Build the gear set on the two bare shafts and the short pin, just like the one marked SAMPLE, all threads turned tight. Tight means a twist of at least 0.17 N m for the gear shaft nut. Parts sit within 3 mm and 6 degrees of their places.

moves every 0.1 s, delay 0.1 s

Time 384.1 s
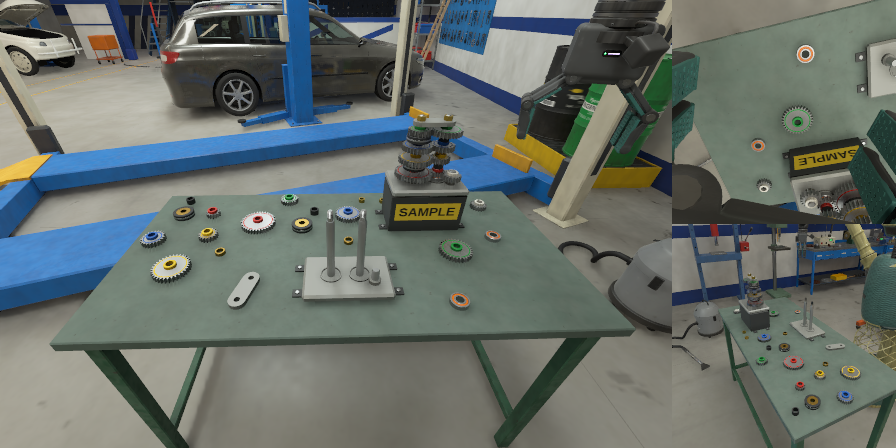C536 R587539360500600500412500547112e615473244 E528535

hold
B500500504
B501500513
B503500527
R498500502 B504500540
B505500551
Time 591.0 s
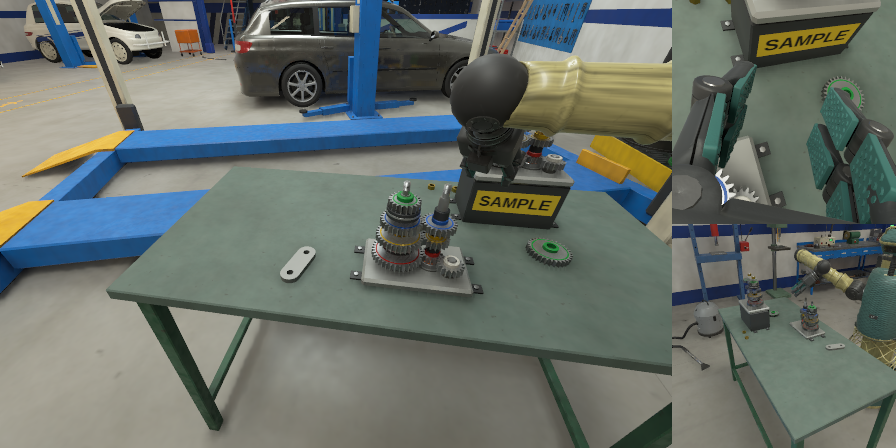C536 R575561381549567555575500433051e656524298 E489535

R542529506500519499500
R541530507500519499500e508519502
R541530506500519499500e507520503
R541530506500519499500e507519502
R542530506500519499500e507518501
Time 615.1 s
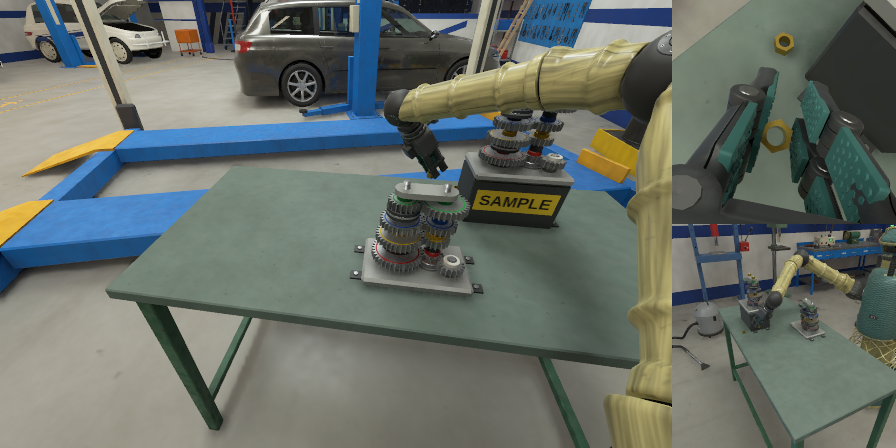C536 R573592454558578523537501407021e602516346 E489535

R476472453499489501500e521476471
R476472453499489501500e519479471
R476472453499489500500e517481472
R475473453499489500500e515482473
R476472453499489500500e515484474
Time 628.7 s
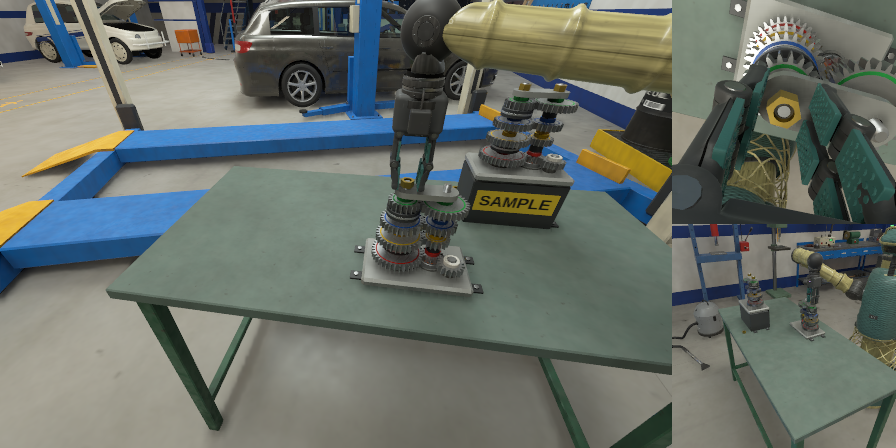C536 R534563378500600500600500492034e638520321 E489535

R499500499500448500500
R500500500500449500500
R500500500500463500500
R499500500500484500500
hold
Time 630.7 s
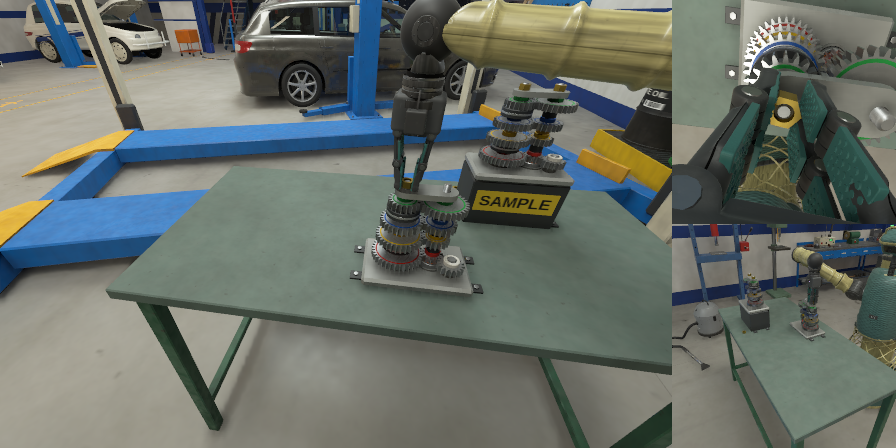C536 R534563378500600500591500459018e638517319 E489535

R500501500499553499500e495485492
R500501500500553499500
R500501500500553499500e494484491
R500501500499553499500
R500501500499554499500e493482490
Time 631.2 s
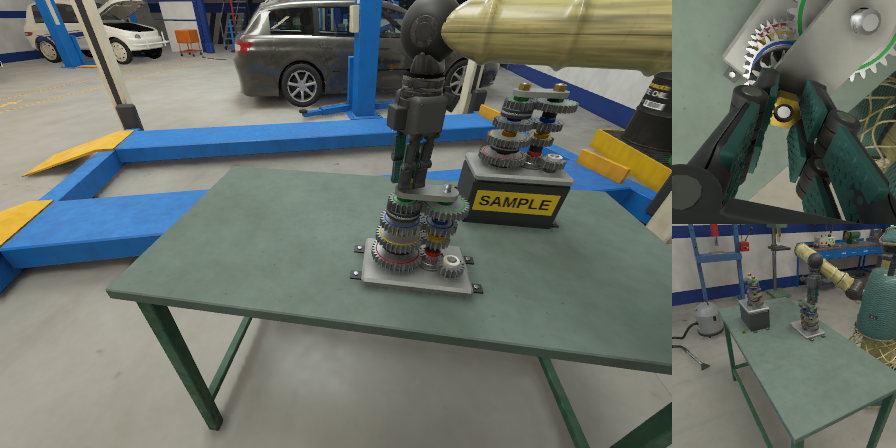C536 R534563379500600500515500401018e635509315 E489535

R500501500500555499500
R500501500500556499500e491480488
R500501500500556499500
R500501500499556500500e488477486
R500501500499555499500
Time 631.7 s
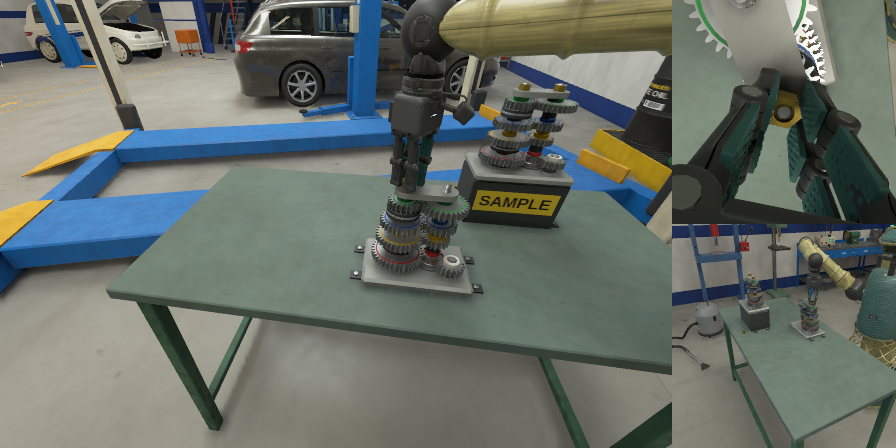C536 R534563378500600500423500437018e631498308 E489535

R500501500499556499500e484475485
R500501500500556499500
R500501500500556499500e479473482
R500501501500556499500
R500501501500555499500e472471481
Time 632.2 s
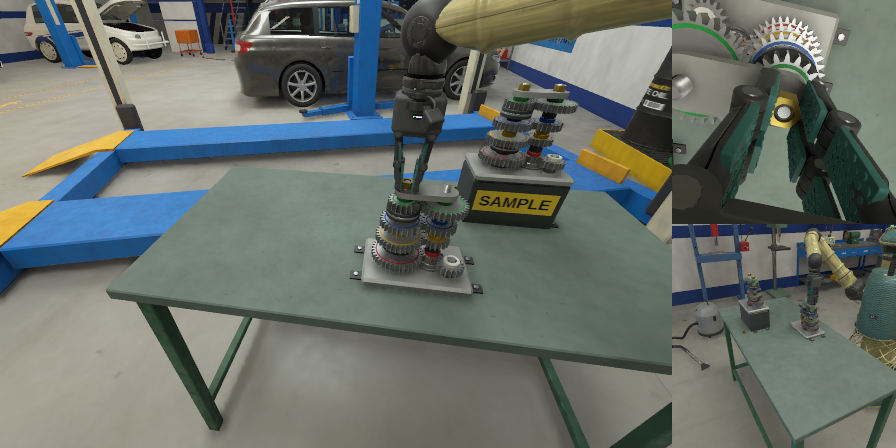C536 R534563379499600500406499535018e622485299 E489535

R500501501500555499500
R500501501500556499500e465470479
R500501501500551499500
R501501501500530499500
R500501501500510499500
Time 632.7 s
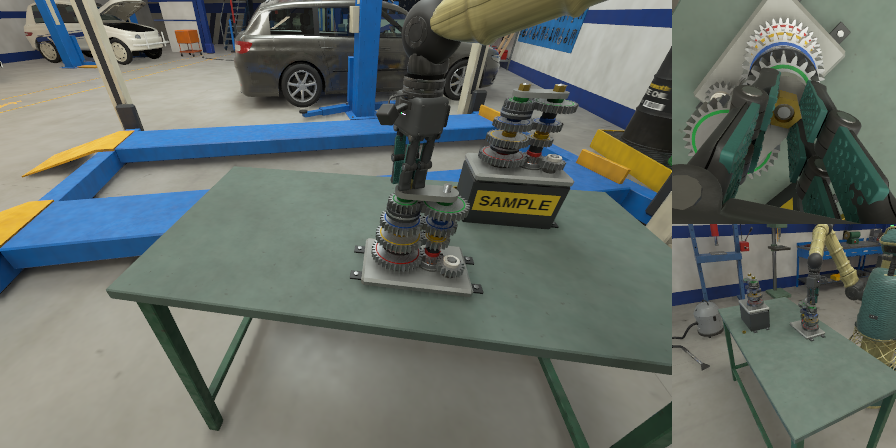C536 R534563379499600500480500598018e605470289 E489535

hold
hold
R500500500500500500500
hold
hold
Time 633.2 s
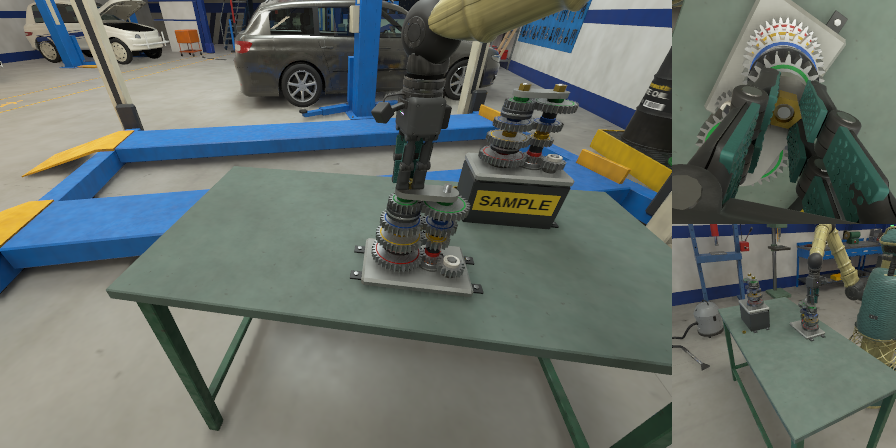C536 R534563378499600500490500600018e603468287 E489535

hold
R500500500500500500500
hold
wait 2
R500500500500499500515
hold
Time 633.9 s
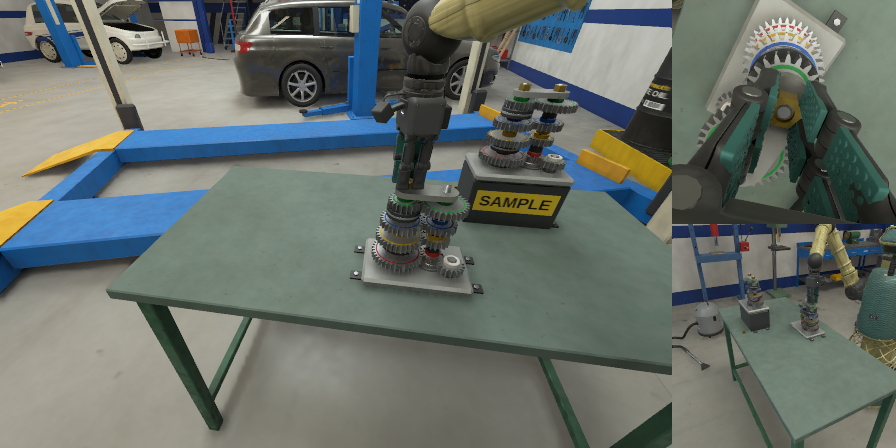C536 R534563378499600500491500600018e602468287 E489535

hold
hold
R499499500500499500500
R499500500500483499500
R500500500500461499500e526520516
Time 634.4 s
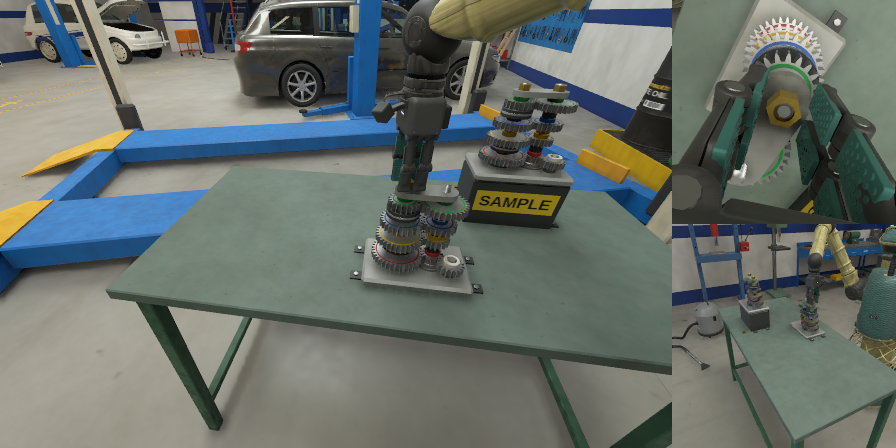C536 R534563378499600500487500599034e603468287 E489535

R501501501500450500500
R501501501500447501500e535530522
R499500499500447500500
R499500499500446500500e526529521
R499500500500446500500
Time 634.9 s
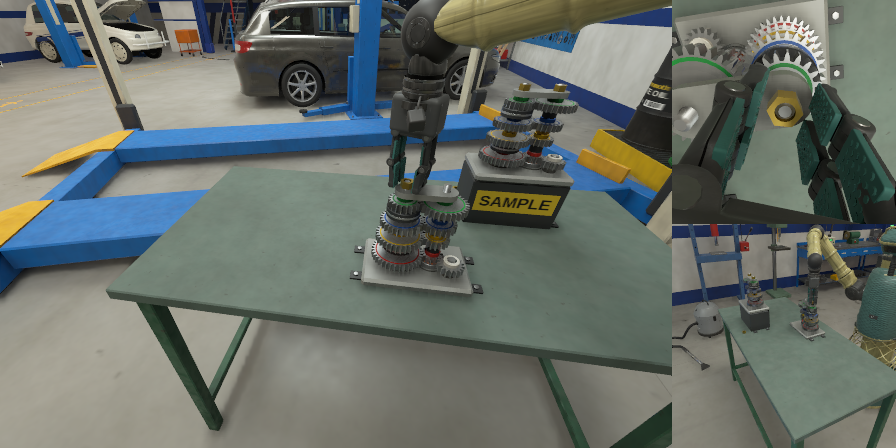C536 R534563378500600500412500548034e618481296 E489535

R500500500500446500500e521528519
R499500499500447500500
R499500499500447500500e516526517
R499500500500446500500
R500500501500446500500e512523515
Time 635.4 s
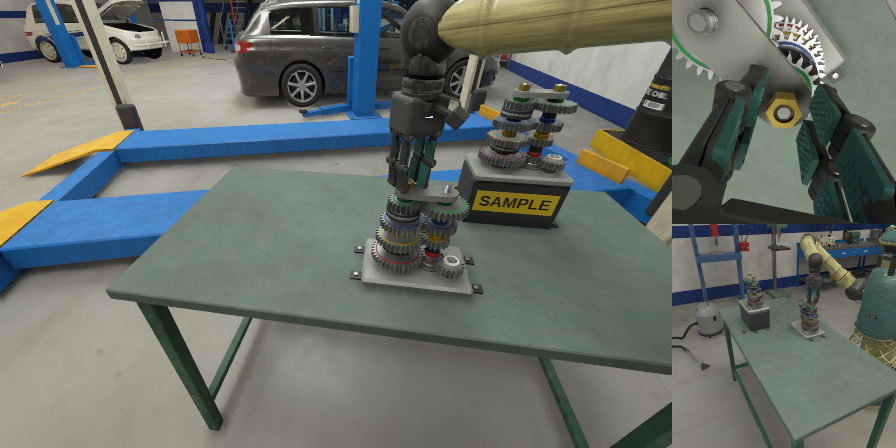C536 R534563378500600500413500451034e629495306 E489535

R500500500500447500500
R500500499500447500500e509521513
R499500499500447500500
R499500500500446500500
R499500500500446500500e506519511
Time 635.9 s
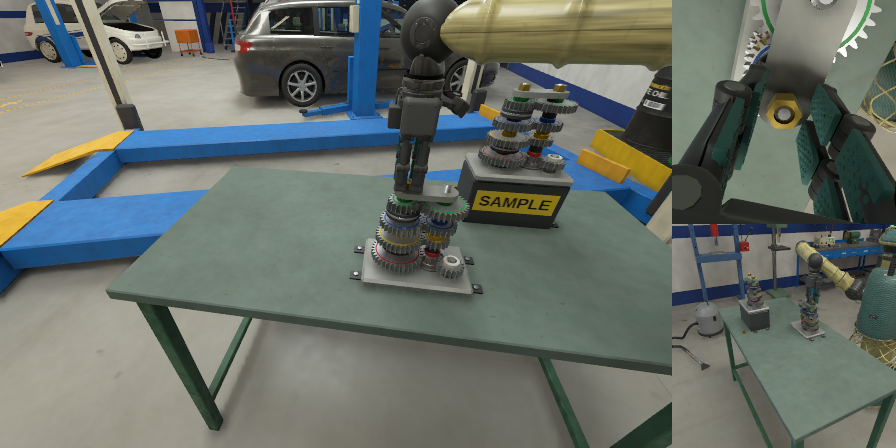C536 R534563378500600500495500400034e634507313 E489535

R499500500500447500500
R500501500500447500500
R500500500500446500500e505516509
R499499499500446500500
R499500500500447500500e504516509
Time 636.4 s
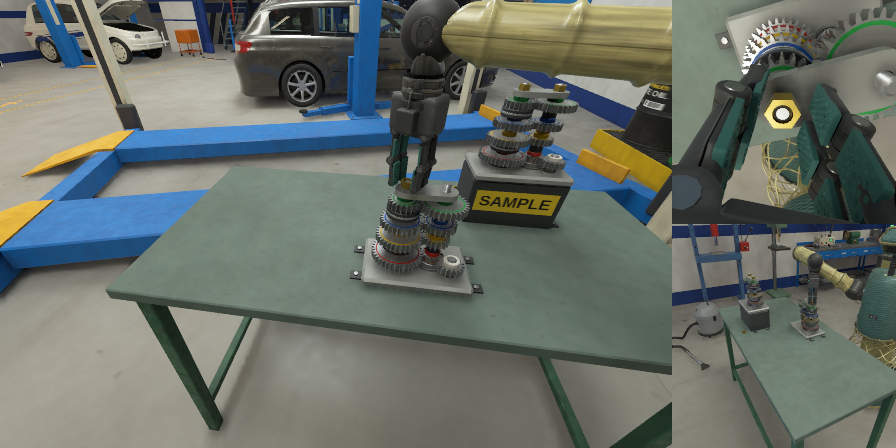C536 R534563379500600500582500443034e637515318 E489535

R500500500500447500500
R500500500500447500500
R499500499500447500500e503514508
R499500499500447500500
R499500500500462500500
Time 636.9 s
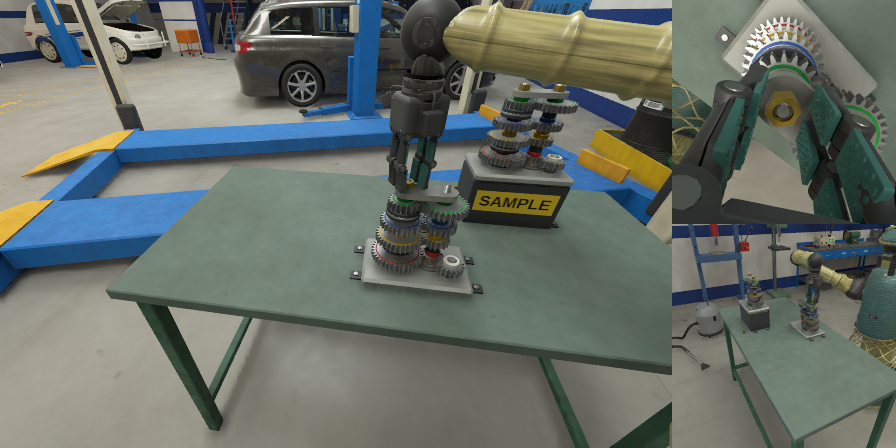C536 R534564378500600501593500538034e639523323 E489535

R500500500500484500500
hold
hold
R499500500499500500477
hold
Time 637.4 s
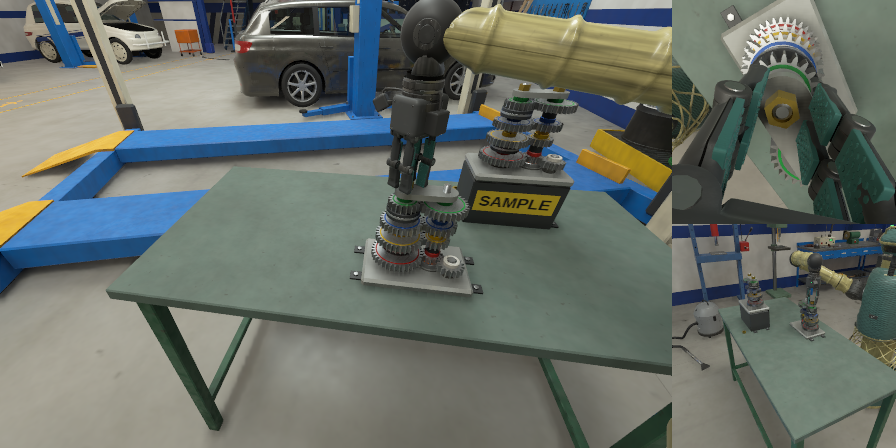C536 R534564379500600500581500559034e639525324 E489535

R499499500500500500500
hold
R500499500500507500500
R500499500500527500500e500496497
R500500500500545500500
